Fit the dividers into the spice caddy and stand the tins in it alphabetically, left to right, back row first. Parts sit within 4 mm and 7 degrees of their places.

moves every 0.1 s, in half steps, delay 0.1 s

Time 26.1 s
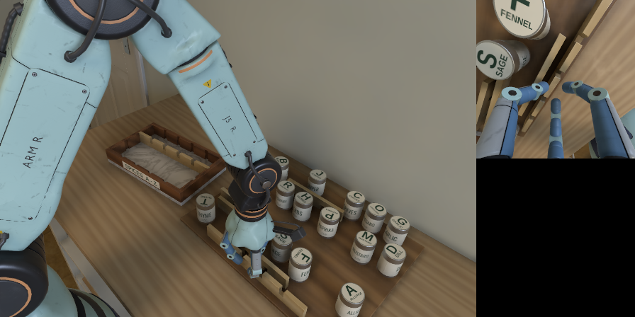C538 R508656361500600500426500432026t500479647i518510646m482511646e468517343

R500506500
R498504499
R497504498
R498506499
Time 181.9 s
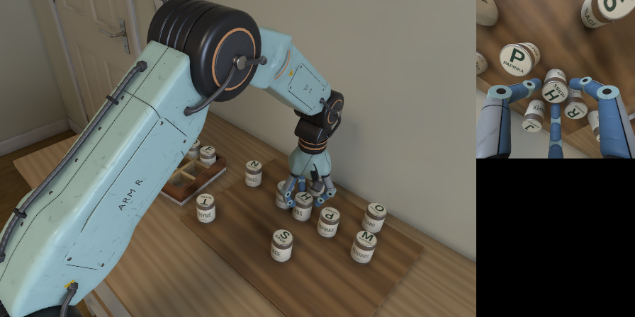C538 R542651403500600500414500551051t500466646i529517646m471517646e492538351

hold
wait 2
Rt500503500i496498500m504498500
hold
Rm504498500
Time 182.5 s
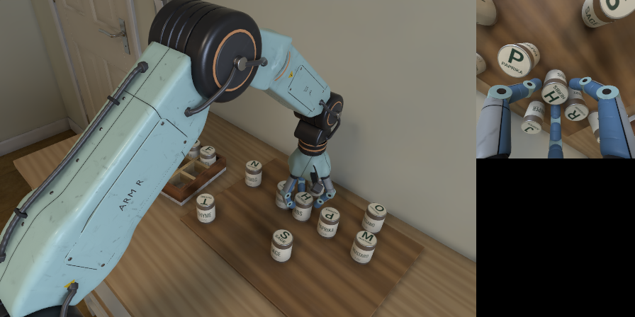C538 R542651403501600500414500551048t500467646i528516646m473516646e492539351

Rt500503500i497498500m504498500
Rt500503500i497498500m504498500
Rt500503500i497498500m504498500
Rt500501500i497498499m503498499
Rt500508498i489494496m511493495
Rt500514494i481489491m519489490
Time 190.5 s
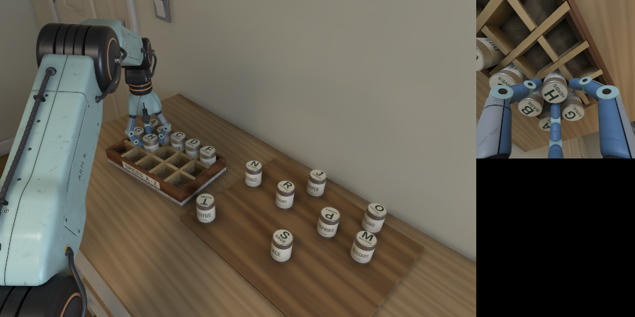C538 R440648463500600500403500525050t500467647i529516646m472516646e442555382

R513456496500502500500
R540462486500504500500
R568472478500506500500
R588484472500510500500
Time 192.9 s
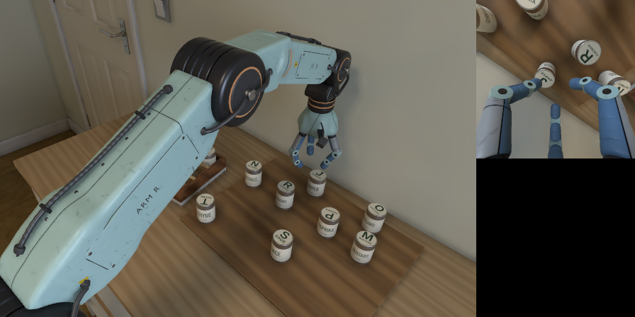C538 R551640425500600500419500558051t500467647i529516646m471516646e495554361

R521510493
R508506497
hold
hold
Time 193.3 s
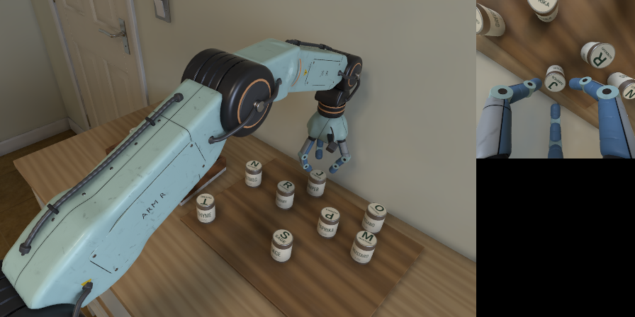C538 R555641424500600500419500559051t500467647i529516646m471516646e498558361

hold
R500500500
R500508500
R500522500
R501532501
R501532501
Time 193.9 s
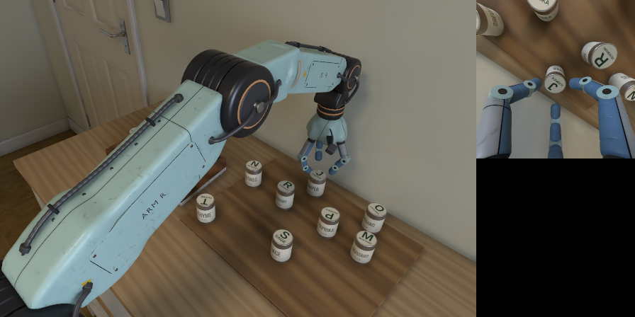C538 R555644424500600500419500559051t500467647i529516646m471516646e498559361

R500528500
R499524499
R500516500
R500510500
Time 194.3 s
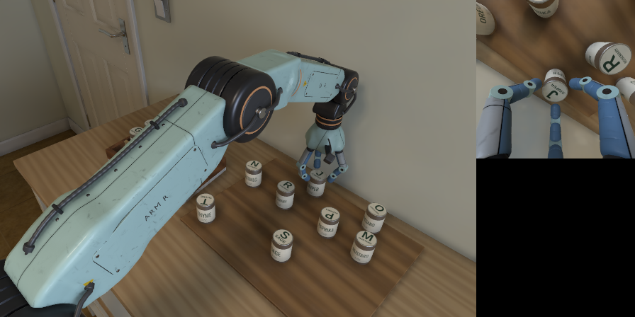C538 R555650424500600500419500559051t500467647i529516646m471516646e499561362

R500506500
hold
hold
hold
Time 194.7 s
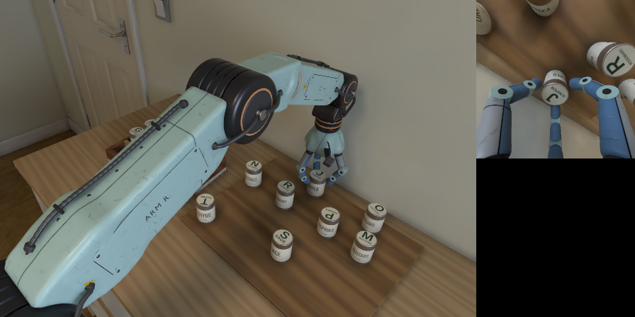C538 R555651424500600500419500559051t500467647i529516646m471516646e499562362

Rt500505500i496498500m504498500
hold
Rt500505500
Rt500505500i496498500m504498500
Rt500505500m504498500
Rt500500499i496498500m500501500
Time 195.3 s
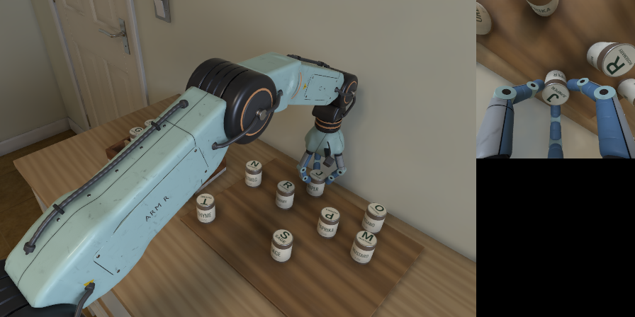C538 R555651424500600500419500559041t500472647i525514646m475515647e499562362

Rt500506497i493496497m507496497
Rt500513495i485491493m515490493
Rt500519493i479488489m522486489
hold
Rt500517493
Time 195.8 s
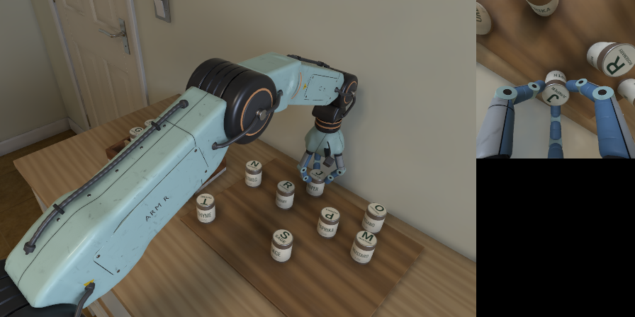C538 R555651424500600500419500559038t500474646i523514646m476514646e499562362

hold
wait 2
R500494500
R500484500
R500472500
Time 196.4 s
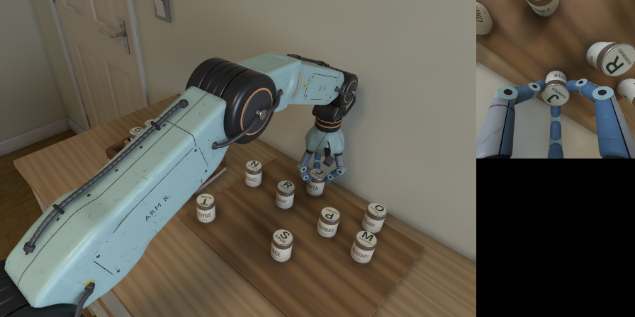C538 R555651424500600500419500559037t500474646i523514646m476514646e499562362

R500458500
R497442500
R494428500
R473428507
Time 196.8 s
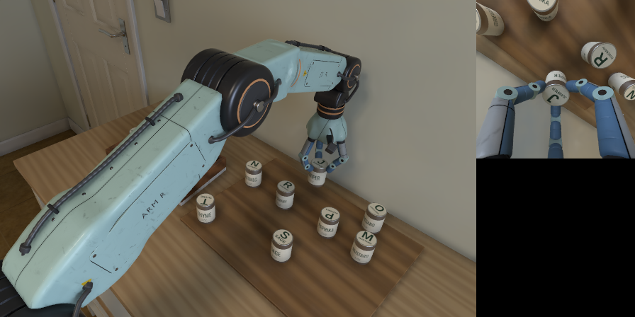C538 R554640424500600500419500559037t500474646i523514646m476514646e498558361

R441444517500498500500
R412462525500496500500
R401482528500496500500
R398494528500496500500
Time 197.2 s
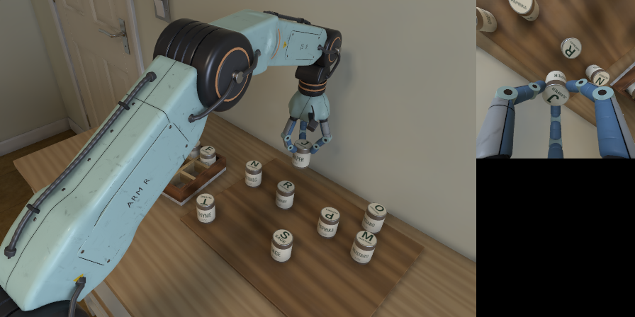C538 R540629428500600500418500558037t500474646i523514646m476514646e491548360

R401498528499496501500
R401500528499496501500
R401502528500496500500
R399500529501496501500
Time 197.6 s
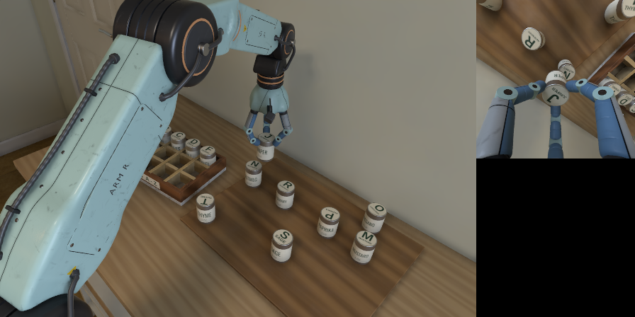C538 R518629434501600500417501555037t500474646i523514646m476514646e479540362

R401498528501496501500
R398498528499496501500
R398500528499496501500
R399500529501496501500
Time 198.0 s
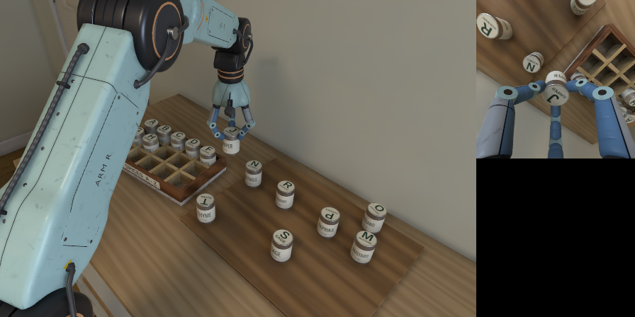C538 R493629442501600499415501552037t500474646i523514646m476514646e466536365

R402500526501496501500
R401500528
R399500529500496500500
R405502526
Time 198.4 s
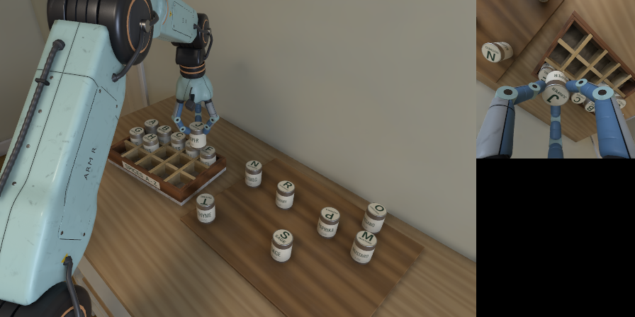C538 R474629447501600500414501551037t500474646i523514646m476514646e459536367

R414504524500496503500
R428506521500496503500
R442510515
R459510510500498500500
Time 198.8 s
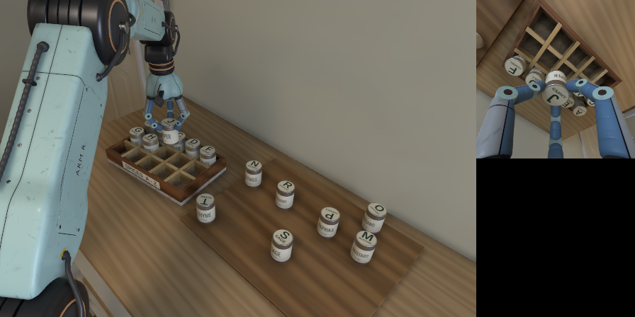C538 R455631453500600500412500548037t500474646i523514646m476514646e449538371

R473512507m522488489
R487510504
R497504503501500501500
R500500500
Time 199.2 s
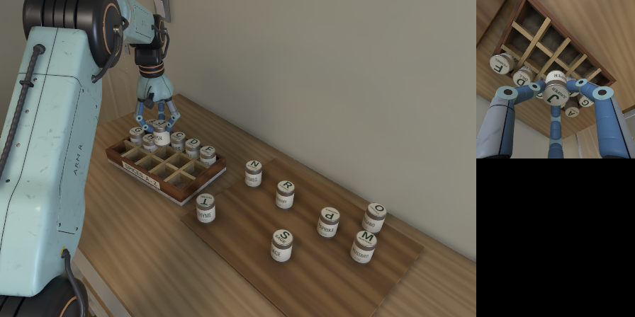C538 R451633454500600500412500548037t500474646i523514646m476514646e448540372

hold
hold
R503510500
R504522499500498500500
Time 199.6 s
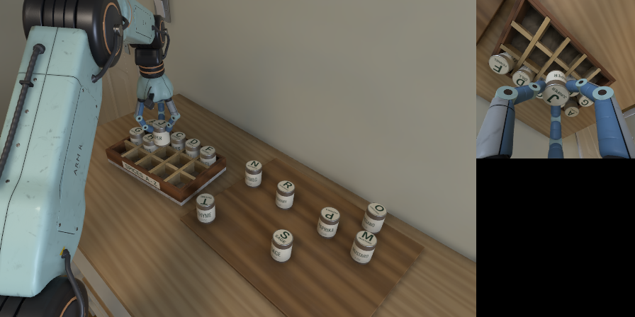C538 R451633454500600500412500548037t500474646i523514646m476514646e448539372

R503530500
R500532500
R500528500
R501522499
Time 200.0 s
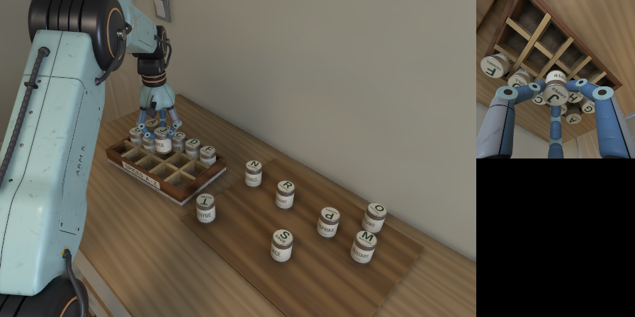C538 R451639453500600500412500547037t500474646i523514646m476514646e448541373

R500516500
R500516500
R500520500
R500524500
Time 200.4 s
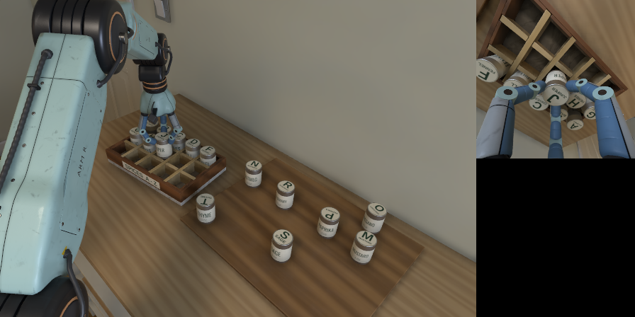C538 R452643453500600500412500547037t500474646i523514646m476514646e448543374

R500526500
R500524500
R500518500
R500512500
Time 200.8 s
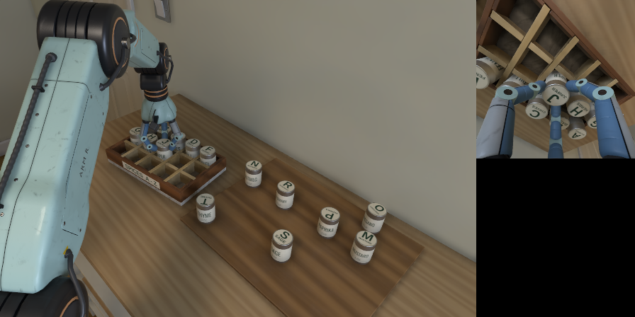C538 R452649453500600500412500547037t500474646i523514646m476514646e448545376

R500508500
hold
Rm521486489
hold
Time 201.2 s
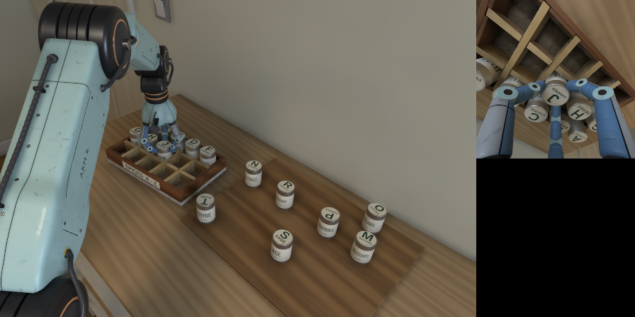C538 R452650453500600500412500547037t500474646i523514646m476514646e448546376

hold
R500502500t500508497i490494496m511493495
Rt500501500i500500501m501500500
Rt500498500i502501500m498501500
Rt500496500i503502500m497502500
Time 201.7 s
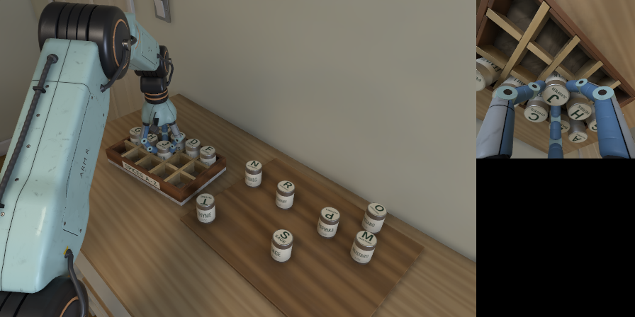C538 R452650453500600500412500547039t500474646i523514646m475515646e448546376

Rt500496500i503502500m497502500
Ri502501500
Rt500497500m499500500
Rt500497500i502500500
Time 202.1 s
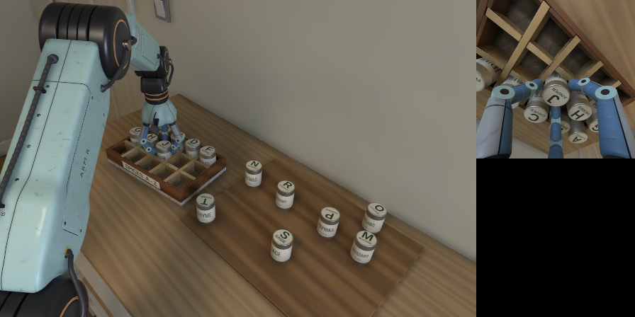C538 R452650453500600500412500547047t500469646i527516646m472517646e448546376

hold
Ri502501500
R500494500m499500500
R500484500
R501472499
R504460496
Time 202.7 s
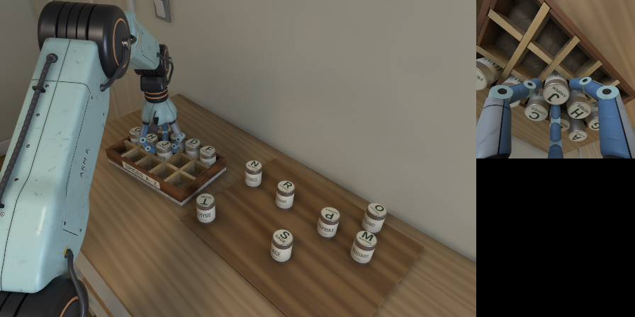C538 R452649453500600500412500547050t500467646i529517646m471516646e448546376

R521456485
R547464468
R568476455
R582488447
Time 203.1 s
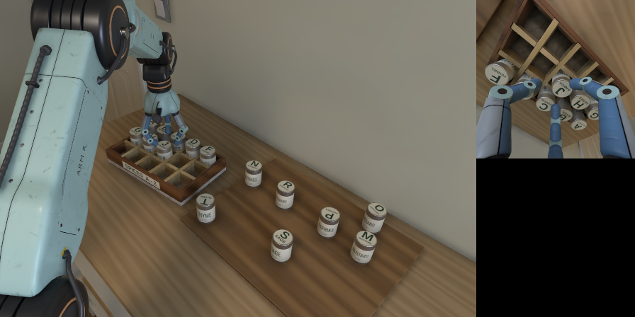C538 R457640450500600500412500547051t500467646i529517646m471516646e451539371

R588494441
R589498440
R589500440
R588502441
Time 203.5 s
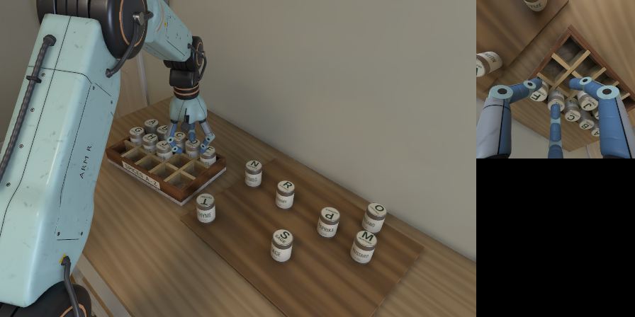C538 R475638437499600501412499547051t500467646i529517646m471516646e459532363

R589500440
R588500441
R589500440
R587500442
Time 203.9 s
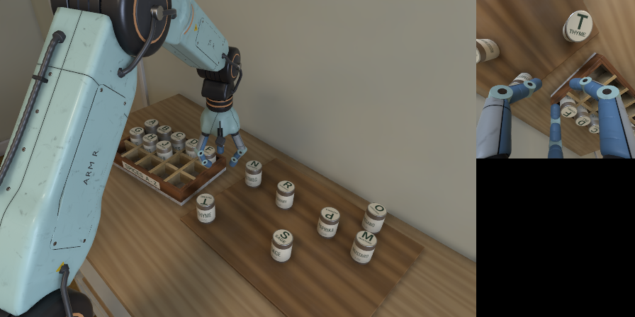C538 R495639424499600501412499547051t500467646i529517646m471516646e467528356

R588500441499502499500
R588500441
R588500441499500499500
R589500440
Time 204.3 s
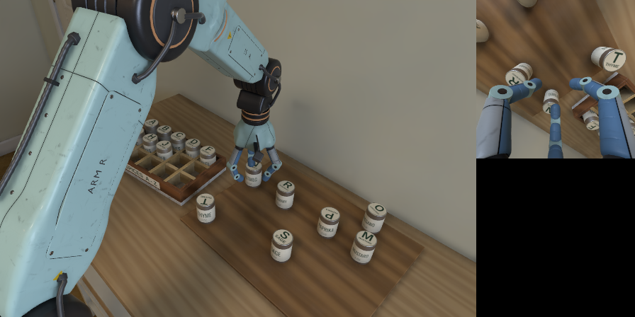C538 R514639411499600501412499547051t500467646i529517646m471516646e475527350

R588500441
R587500442
R588500441
R589500440
